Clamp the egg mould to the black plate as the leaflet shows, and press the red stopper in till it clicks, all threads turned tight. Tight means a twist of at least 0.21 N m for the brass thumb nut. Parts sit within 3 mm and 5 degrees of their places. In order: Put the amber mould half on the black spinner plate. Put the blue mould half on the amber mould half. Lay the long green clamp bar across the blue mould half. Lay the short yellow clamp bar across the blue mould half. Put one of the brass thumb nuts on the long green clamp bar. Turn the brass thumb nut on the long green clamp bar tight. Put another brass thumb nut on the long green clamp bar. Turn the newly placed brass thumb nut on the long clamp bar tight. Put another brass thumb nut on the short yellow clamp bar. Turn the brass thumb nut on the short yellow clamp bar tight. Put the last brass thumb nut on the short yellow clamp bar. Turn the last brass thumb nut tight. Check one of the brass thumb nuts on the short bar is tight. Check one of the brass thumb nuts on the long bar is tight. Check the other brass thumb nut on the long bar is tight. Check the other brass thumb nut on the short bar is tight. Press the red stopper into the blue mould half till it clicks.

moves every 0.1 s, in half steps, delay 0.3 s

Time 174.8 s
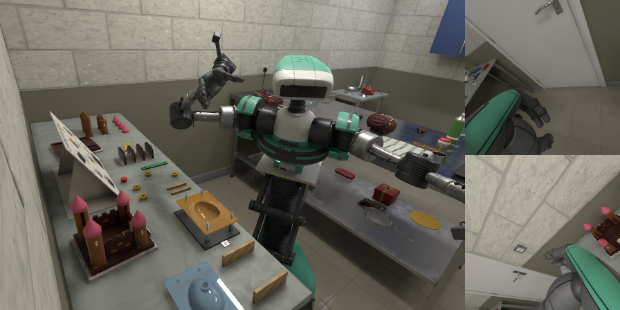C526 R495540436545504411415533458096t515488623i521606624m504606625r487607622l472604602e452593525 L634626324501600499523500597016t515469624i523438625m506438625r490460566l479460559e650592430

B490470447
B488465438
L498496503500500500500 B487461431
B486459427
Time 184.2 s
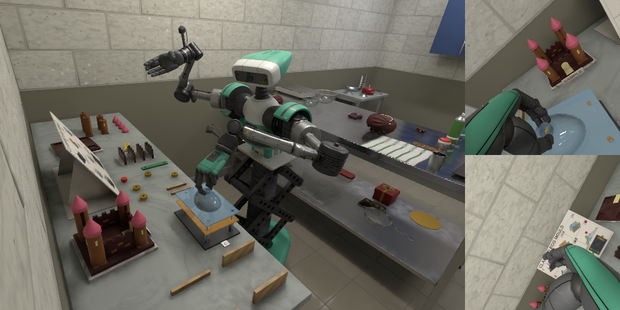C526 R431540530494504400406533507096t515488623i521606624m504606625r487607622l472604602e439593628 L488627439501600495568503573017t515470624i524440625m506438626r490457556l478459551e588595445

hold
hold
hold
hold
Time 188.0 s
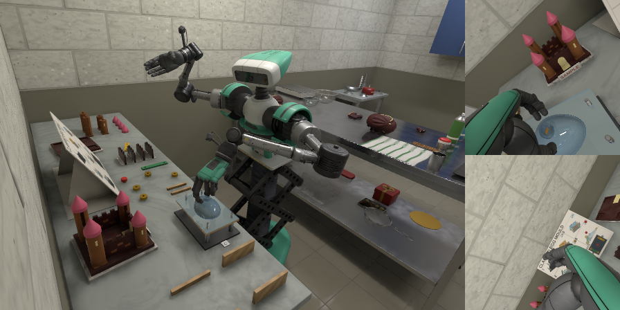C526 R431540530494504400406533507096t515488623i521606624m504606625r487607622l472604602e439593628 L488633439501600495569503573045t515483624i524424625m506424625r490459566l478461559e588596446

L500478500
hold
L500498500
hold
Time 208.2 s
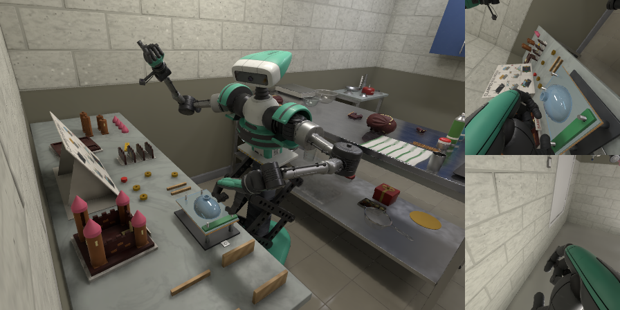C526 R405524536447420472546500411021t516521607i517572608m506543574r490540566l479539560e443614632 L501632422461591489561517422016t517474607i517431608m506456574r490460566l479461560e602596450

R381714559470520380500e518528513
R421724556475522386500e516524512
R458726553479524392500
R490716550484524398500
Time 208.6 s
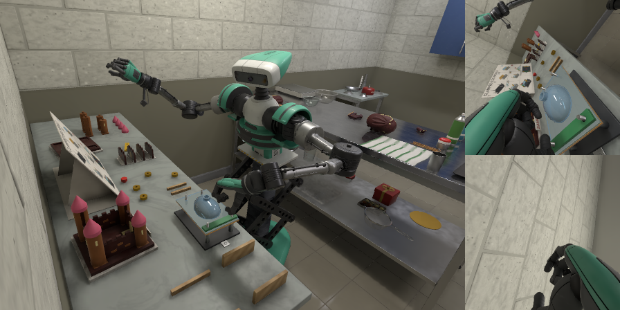C526 R365559551401489495511440420021t516521607i517572608m506543574r490540566l479539560e446622635 L501632422461591489561517422016t517474607i517431608m506456574r490460566l479461560e602597450

R517694548489524407500
R534670548492524414500
R543644550490526423500
R540618553487530430500
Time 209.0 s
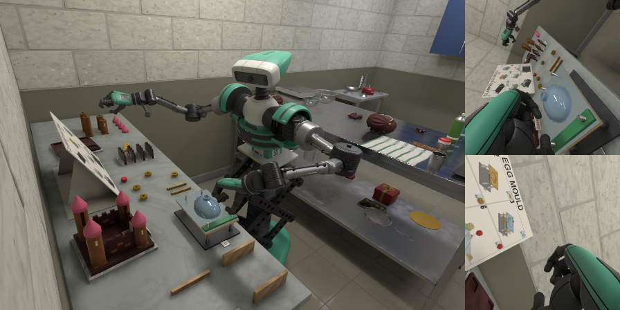C526 R355610563423564505449443435021t516521607i517572608m506543574r490540566l479539560e450627638 L501632422461591489561517422016t517474607i517431608m506456574r490460566l479461560e602597450

R533594552485532439500e510504510
R524568548486530455500
R516544539491526468500
R509524524493518480500
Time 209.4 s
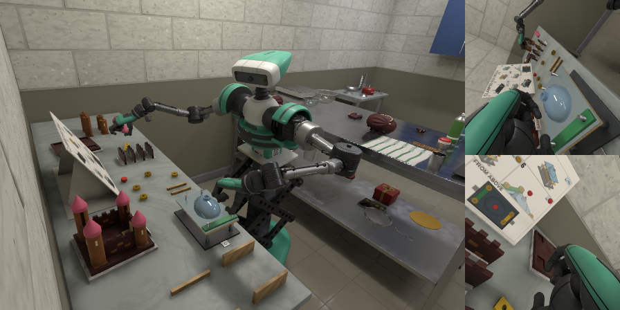C526 R365644574472596507414479453021t516521607i517572608m506543574r490540566l479539560e454631640 L501632422461591489561517422016t517474607i517431608m506456574r490460566l479461560e602597450

R503510510497508490500
hold
R500498500
hold
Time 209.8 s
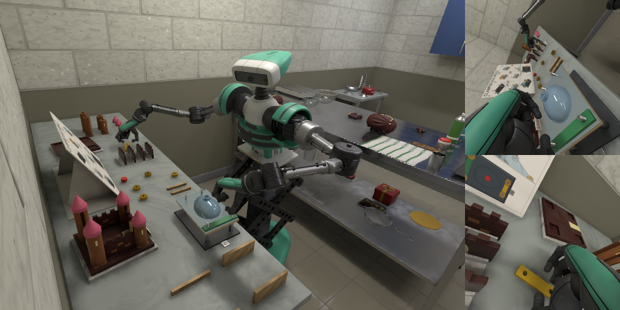C526 R370655582499600500404499471021t516521607i517572608m506543574r490540566l479539560e455631642 L501632422461591489561517422016t517474607i517431608m506456574r490460566l479461560e602596450

hold
hold
R491516496500500503500
R483534492501500508500
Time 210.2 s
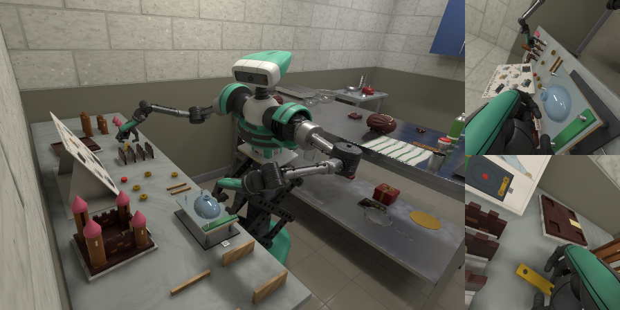C526 R370655582500600500404500472021t516521607i517572608m506543574r490540566l479539560e455631642 L501632422461591489561517422016t517474607i517431608m506456574r490460566l479461560e602596450

R488540493
R495534496
R500520500
hold
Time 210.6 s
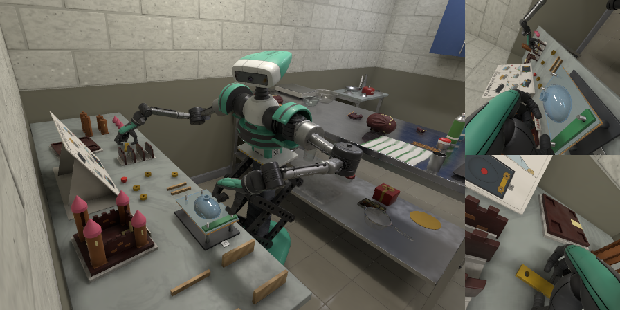C526 R368660581497600501404497472021t516521607i517572608m506543574r490540566l479539560e455632641 L501632422461591489561517422016t517474607i517431608m506456574r490460566l479461560e602596450

hold
R500502500
hold
R500504500
R500508500
hold
Ri500501500
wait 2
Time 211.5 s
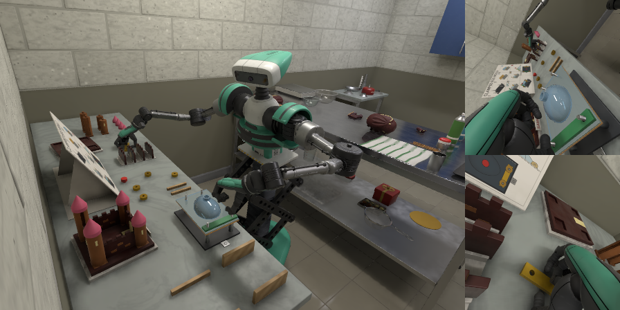C526 R367664581496600501404497472021t516522606i517572608m506543574r490540566l479539560e456634641 L501632422461591489561517422016t517474607i517431608m506456574r490460566l479461560e602596450

Rt501505501i501495501
Rt501511501i501489501
Ri501488500
Rt501509500i501489500
Rt500501500i500500499
Rt500497499i500497498m500500499r500500499l500500499
Rt500501497i501494496m500500497r500500497l500500497
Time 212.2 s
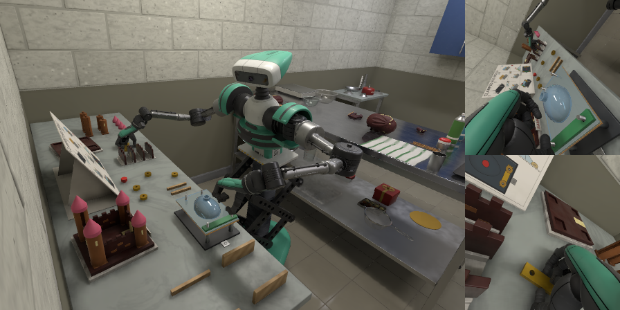C526 R367663581496600501404497472010t517529607i518564608m506543574r490540566l479539560e456634641 L501632422461591489561517422016t517474607i517431608m506456574r490460566l479461560e602596450

Rt501503498i502491496l501500497
Ri501493497m500500497r500500497
Rt501507498i502490497m500500497r500500497l501501497
Rm500500497r500500497
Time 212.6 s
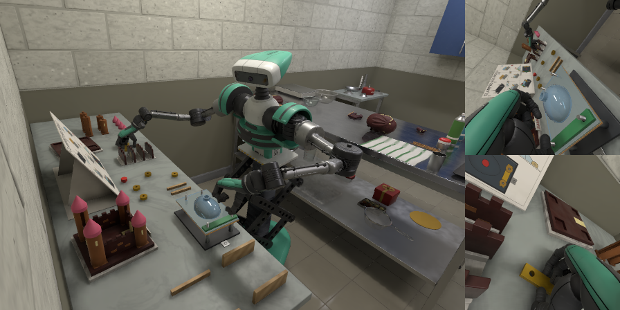C526 R367664581496600501404497472009t517528605i518562607m506543573r490540565l479539558e456634640 L501632422461591489561517422016t517474607i517431608m506456574r490460566l479461560e602596450

Rm500500497r500500497l500500498
Rm500500497r500500497l500500498
R500498500
R500480500m500500497r500501497l500501498
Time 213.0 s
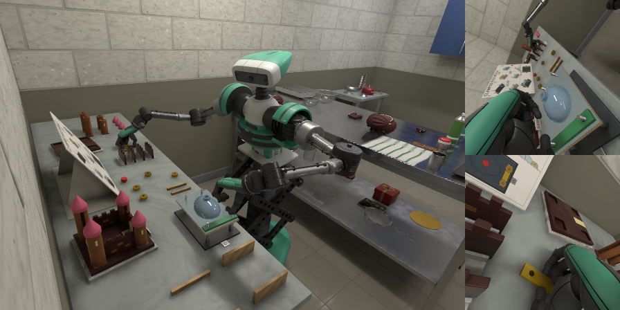C526 R367664581496600501404496472008t517530606i519563608m506543569r490540561l479540555e456634641 L501632422461591489561517422016t517474607i517431608m506456574r490460566l479461560e602596450

R502454497
R508428493500498500500 L502498501
R519414482500490500500i501489495m500501498r499501499l500501499
R534412465500482500500
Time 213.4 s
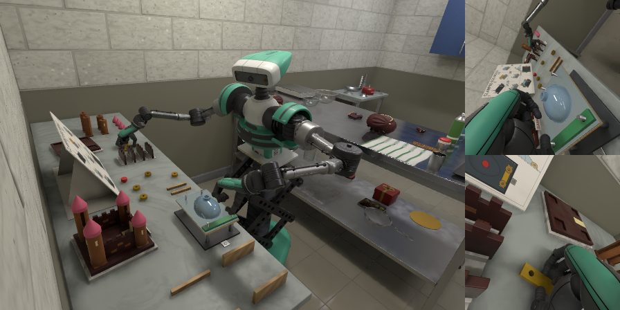C526 R367662581497600501404497472008t518530607i519562608m506543566r490540558l479540553e456634641 L501632422461591489561516422016t517474607i517431608m506456574r490460566l479461560e602596450

R547422448500474500500
R558436436500468500500m500501499r500502499
R567450427501466498500
R570462423500464497500
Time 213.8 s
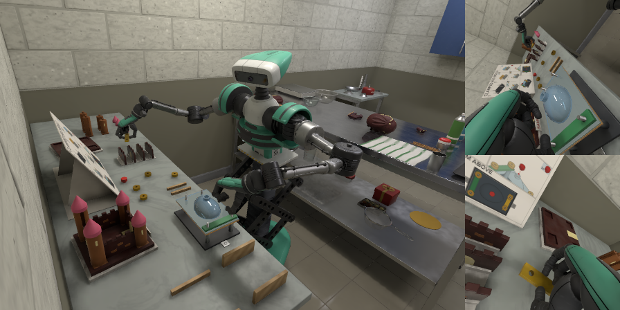C526 R371645576496600500406497466008t518530607i518562609m506544563r490541557l478541551e452629639 L501632422461591489561516422016t517474607i517431608m506456574r490460566l479461560e602596450

R573472419500464497500
R573478419498464499500
R573482419498464499500
R575486419500464500500
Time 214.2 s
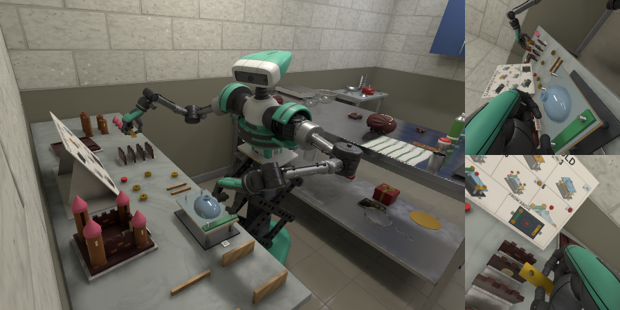C526 R385634561497600500418497443009t518530607i518562609m506545562r490543556l478541551e449628634 L501632422461591489561516422016t517474607i517431608m506456574r490460566l479461560e602596450

R574490418500464500500
R574492418500464497500
R574494418500464497500
R575494419498464499500
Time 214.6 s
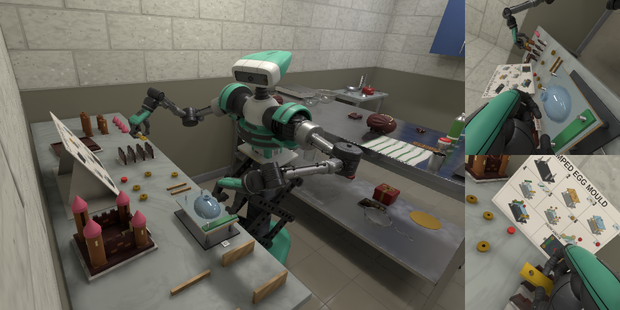C526 R401630543497600499436498423009t518530607i518562609m506545562r490543556l478541551e447630625 L501632422461591489561516422016t517474607i517431608m506456574r490460566l479461560e602596450

R575496419500464500500
R575498419500464500500
R574498418498464499500
R574500418498466499500
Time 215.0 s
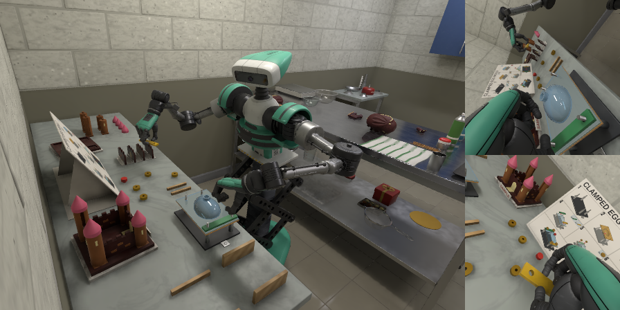C526 R416629525498600499459498409009t518530607i518562609m506545562r490543556l478541551e445631612 L501632422461591489561516422016t517474607i517431608m506456574r490460566l479461560e602596450

R575500419500466500500
R575502419500464500500
R574502421498464499500
R574504421498464499500
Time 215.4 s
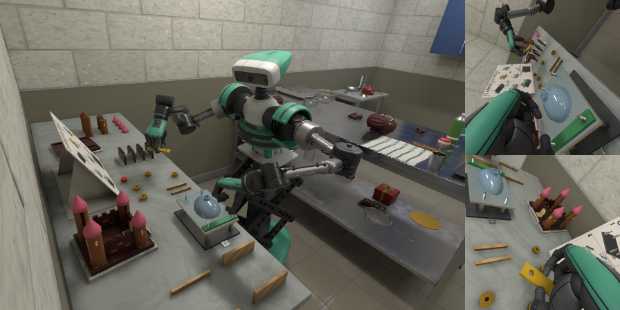C526 R432629506499600499484499401009t518530607i518562609m506545562r490543556l478541551e445630597 L501632422461591489561516422016t517474607i517431608m506456574r490460566l479461560e602596450

R574506418500464500500e515470434
R574506418500464500500e512460437
R573508419500464500500e524466431
R574512421500464500500
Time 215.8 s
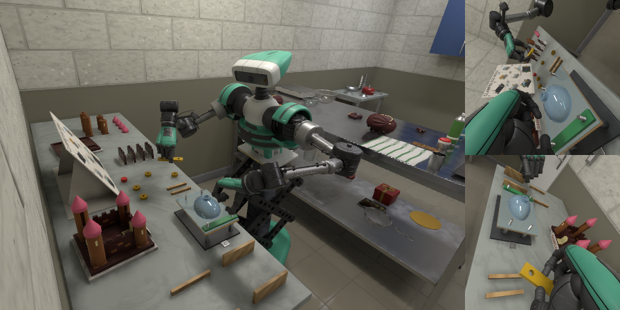C526 R448630488500600499512499401009t518530607i518562609m506545562r490543556l478541551e449628581 L501632422461591489561516422016t517474607i517431608m506456574r490460566l479461560e602596450

R572514424498464499500e540466430
R565520429498466499500e531452441
R550526443500472500500e526454455
R533532462500482500500e520472470
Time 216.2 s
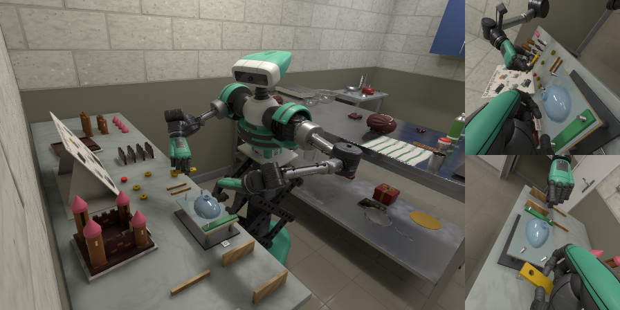C526 R464632470500600500539500408009t518530607i518562609m506545562r490543556l478541551e454620566 L501632422461591489561516422016t517474607i517431608m506456574r490460566l479461560e602596450

R517526478498490499500e512488487
Re502496497
R500502500t498506496i502489494
hold
